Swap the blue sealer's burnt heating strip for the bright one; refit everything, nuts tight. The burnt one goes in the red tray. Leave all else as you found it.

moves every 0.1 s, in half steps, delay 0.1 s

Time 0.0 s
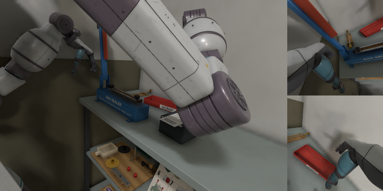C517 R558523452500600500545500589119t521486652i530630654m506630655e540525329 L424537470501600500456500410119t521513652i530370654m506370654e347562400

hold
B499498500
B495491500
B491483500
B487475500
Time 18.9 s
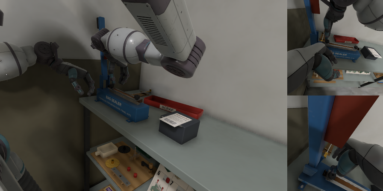C517 R468550480500600500574500568028t522537652i533586655m509585655e532503383 L439554433553570452441489420030t521467653i530417655m506417655e322536352

R473504480t499483503
R484504472t496482503
R499502468t494489501e513502488
R511500474t496499500
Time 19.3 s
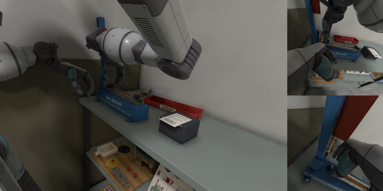C517 R464551475500600500574500568045t521520655i533586655m509585655e532504382 L438554433553570452441489420030t521467653i530417655m506417655e322536352

R520500480t499508499
R526502491t501511499
R526500501
R525500514t501510499
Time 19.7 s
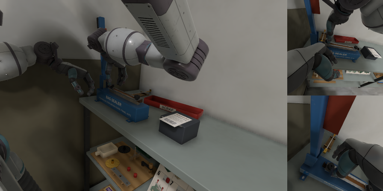C517 R469550472500600500573500568043t519522654i533586655m509585655e536504379 L438554433553570452441490420030t521467653i530417655m506417655e322536352

R522500523t502511499
R513500530t504514498
R502502536t507515498
R487502532t510514498e481492522
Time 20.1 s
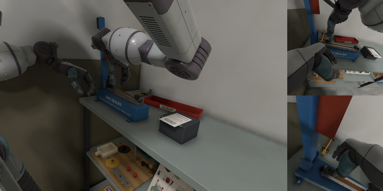C517 R472550476500600499573501568034t513531652i533586655m509585655e536503380 L439554433553570452441490420030t521467653i530417655m506417655e322536352

R474504525t512508500e478494521
R466502511t512502501
R469500498t505497501
R478498487t501494501
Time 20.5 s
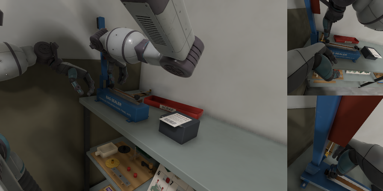C517 R466551479500600500573500568027t527538652i533586655m509585655e532503383 L438554433553570452441489420030t521467653i530417655m506417655e322536352

R484500479t497492501
R495500474t495493501
R506502471t493492502
R516502475t491492501
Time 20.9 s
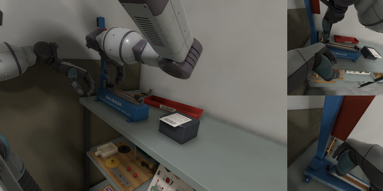C517 R464550475500600500574500568032t528534653i533586655m509585655e532504382 L438554433553570452441489420030t521467653i530417655m506417655e322536352

R526502478500502500500t490493501
R531496482500512500500t490497500e517498490
R527488482499524498500t492501499e509484506
R504482492499530498500t497503499e489472526
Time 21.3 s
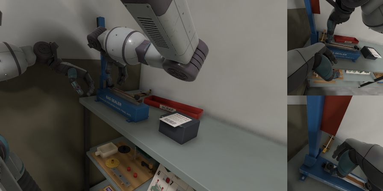C517 R470548470500600500581500559038t517527653i533586655m509585655e536504380 L439554433553570452441489420030t521467653i530417655m506417655e322536352

R478486501499532498500t503503500e462486536
R462496506499534498500t505503500e441512535
R460506503499532498500e449494541
R476504501500522500500e474474535
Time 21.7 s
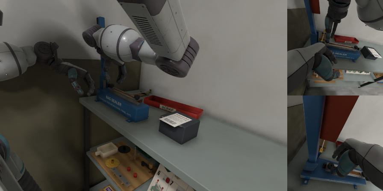C517 R462548471500600500592500540035t521530653i533586655m509585655e527503387 L438554433553570452441489420030t521467653i530417655m506417655e322536352

R494500502e494472519
hold
hold
hold
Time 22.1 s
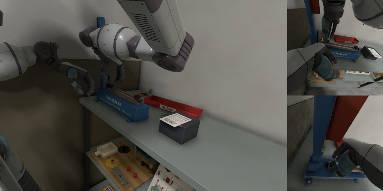C517 R463548471500600500592500538035t521530653i533586655m509585655e526499389 L439554433553570452441489420030t521467653i530417655m506417655e322536352

hold
hold
R500500500
hold
R500502500
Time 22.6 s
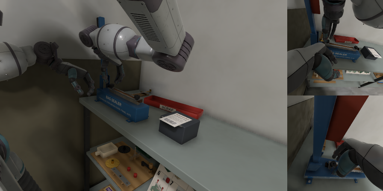C517 R462548471500600500592500539035t521530653i533586655m509585655e526499389 L439554433553570452441489420030t521467653i530417655m506417655e322536352

R500510500
R500518500
R500522500
R500516500
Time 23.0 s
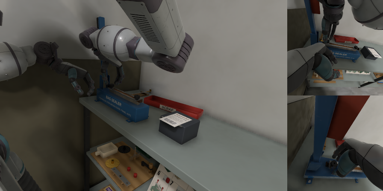C517 R462551471500600500592500538035t521530653i533586655m509585655e526501388 L438554433553570452441489420030t521467653i530417655m506417655e322536352

R500510500
hold
hold
Rt500503500i500495500m500496500
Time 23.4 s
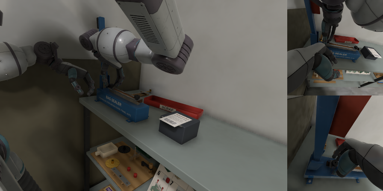C517 R462552471500600500592500539035t521530653i533586655m509585655e526501388 L438554433553570452441489420030t521467653i530417655m506417655e322536352

Rt500507500i500492500m500493500
Rt500510500m500494500
Rt500505500i500493500m500494500
Rt500504500m500499500
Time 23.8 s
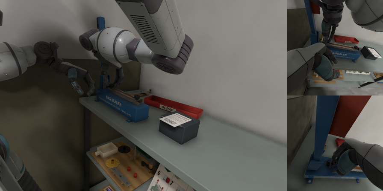C517 R462552471500600500592500539021t521537654i534577655m509579655e526501388 L438554433553570452441489420030t521467653i530417655m506417655e322536352

Rt501503499i500497499m500497499
Rt501509497i499496498m499495497
Rt501510497i499496498
hold
Ri499495499m500494499
R500498500500482500500
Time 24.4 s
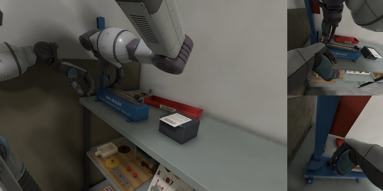C517 R462552471500600500592500539019t521538653i533577655m508579654e526501388 L438554433553570452441489420030t521467653i530417655m506417655e322536352

R500498500500442500500
R500500500500406500500e583474455
R502500499500392500500t501510497i500495498m500494497
R502500499500390503500t501512497i500495498m500494497
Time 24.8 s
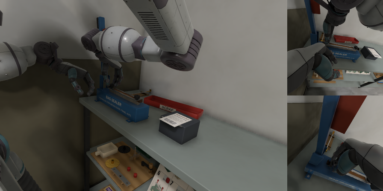C517 R462552471501600500559500580018t521538653i533576655m509578655e539496381 L439554433553570452441490420030t521467653i530417655m506417655e322536352

R500500500500390503500t501514496i499494498m500493497e592446446
R500500500500392503500
R501500502501396504500e566434465
R501500502499404506500
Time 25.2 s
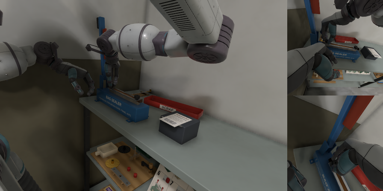C517 R462552471502600500498500600018t521538653i533575654m509577654e555484373 L439554433553570452441490420030t521467653i530417655m506417655e322536352

R501500502499418506500
R501500502500428503500
R500500503500434503500
R501496504500454503500e501456514
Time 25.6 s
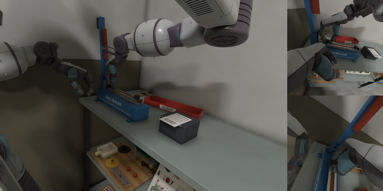C517 R463552471502600500444501583018t522538653i533575654m509577654e559472374 L439554433553570452441489420030t521467653i530417655m506417655e322536352

R499494506500478503500
hold
R498494504498500501500t499515496
hold
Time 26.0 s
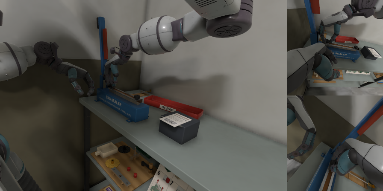C517 R463552471500600501432500573018t523537653i533575654m509577654e559469375 L439554433553570452441489420030t521467653i530417655m506417655e322536352

hold
R500494503500478500500e494476512
R500494503500454500500
R499494506500442500500e484518512
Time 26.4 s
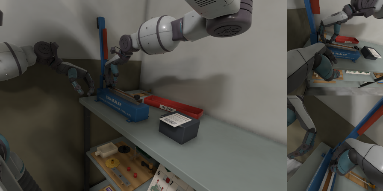C517 R463551471501600500425500567018t522538653i533575654m509577655e558466376 L439554433553570452441490420030t521467653i530417655m506417655e322536352

R497502502498438501500e475580504
R498502501498428501500e458616504
R500502500498420501500e438616514
R497504500497412500500
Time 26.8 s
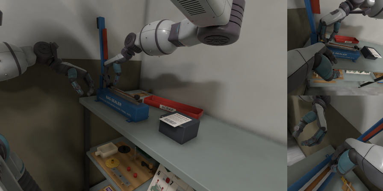C517 R463550471500600501404499526018t521538653i533575654m509578655e551485377 L439554433553570452441489420030t521467653i530417655m506417655e322536352

R497502500498402497500
R498500501498414497500
R498500501497450500500
hold
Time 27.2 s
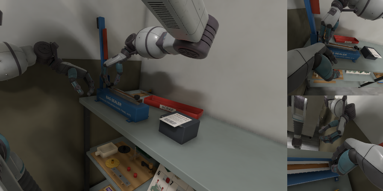C517 R462550471499600501406500466018t521538653i533575654m509578655e538487387 L438554433553570452441489420030t521467653i530417655m506417655e322536352

hold
R502500499499500498500t500510498i500498500m500494498
hold
hold
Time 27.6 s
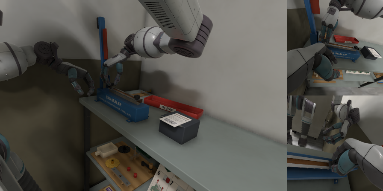C517 R463550471499600500406500465018t520538653i533575655m509578655e538486388 L439554433553570452441489420030t521467653i530417655m506417655e322536352

Ri500497499
R500502500
R502500499
R500496500
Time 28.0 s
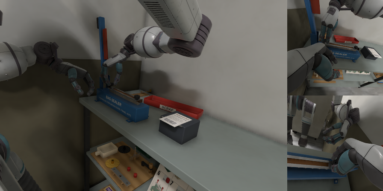C517 R462550471500600500406500465018t520538653i534575655m509578655e537486388 L438554433553570452441489420030t521467653i530417655m506417655e322536352

R506490501500504500500t501510497
R515482504500510500500
R532482506500518500500
R549486508500528500500
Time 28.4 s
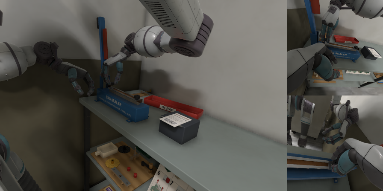C517 R464548472500600500405500469018t521538653i534575655m509578655e540485386 L438554433553570452441489420030t521467653i530417655m506417655e322536352

R561494511500536500500
R568498514500542500500e550496460
R568500514500542500500e549496458
R568500514500542500500e546496458
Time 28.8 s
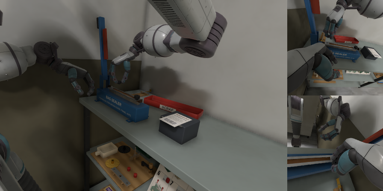C517 R476547474500600500400500494018t521538653i534575655m509578655e550485379 L438554433553570452441489420030t521467653i530417655m506417655e322536352

R568500514500542500500t502510497e540498457
R570502513500542500500e539498455
R563512510503542500500t501510498i499497499e535504456
R550530510503542500500e527512460
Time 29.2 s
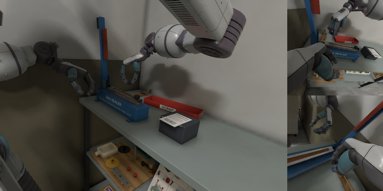C517 R490547477500600499403500524018t522538653i534575655m509578655e557484370 L438554433553570452441490420030t521467653i530417655m506417655e322536352

R535558506500540500500t501511497i499496499m499493497e518524464
R518586504500540500500t501513497i499495499m499492497e509538468
R506602501500536500500t501514496i499495498e500546473
R500594500502530499500e495544476
